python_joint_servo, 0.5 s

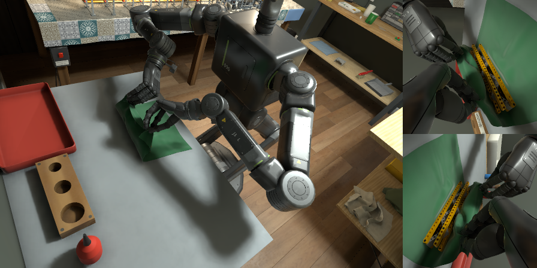R joints 67 50 -68 137 36 -58 -14, 452 -78 83, 74 -5 -67, 7 100 0, 0, tips 15 35 123, 21 47 124, 4 45 125, -13 47 122, -28 49 109. L joints 72 47 -72 135 36 -58 -12, 456 56 87, 74 3 -67, -5 100 0, 0, tips 12 -40 122, 22 -49 125, 4 -53 124, -13 -47 121, -28 -48 110. Torso joints 202. Base. Camera 729 494 672, -52 -44 -73, -80 55 24
right.servo_j([1.174, 0.878, -1.189, 2.385, 0.629, -1.018, -0.252])
right.gripper.move(0.000)
right.move_thumb(0.015, 0.035, 0.123)
right.move_index(0.021, 0.047, 0.124)
right.move_middle(0.004, 0.045, 0.125)
right.move_ring(-0.013, 0.047, 0.122)
right.move_little(-0.028, 0.049, 0.109)
left.servo_j([1.254, 0.816, -1.261, 2.353, 0.623, -1.020, -0.211])
left.gripper.move(0.000)
left.move_thumb(0.012, -0.040, 0.122)
left.move_index(0.022, -0.049, 0.125)
left.move_middle(0.004, -0.053, 0.124)
left.move_ring(-0.013, -0.047, 0.121)
left.move_little(-0.028, -0.048, 0.110)
torso.move(0.202)
base.move(0.000, 0.000, 0.000)

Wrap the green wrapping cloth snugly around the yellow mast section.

right.servo_j([1.102, 0.888, -1.209, 2.442, 0.495, -1.027, -0.217])
right.move_thumb(0.017, 0.050, 0.118)
right.move_index(0.020, 0.037, 0.120)
right.move_middle(0.005, 0.042, 0.123)
right.move_little(-0.027, 0.049, 0.109)
left.servo_j([1.198, 0.833, -1.302, 2.417, 0.479, -1.031, -0.163])
left.move_thumb(0.017, -0.052, 0.118)
left.move_index(0.020, -0.037, 0.120)
left.move_middle(0.004, -0.051, 0.123)
left.move_little(-0.028, -0.049, 0.110)
torso.move(0.203)
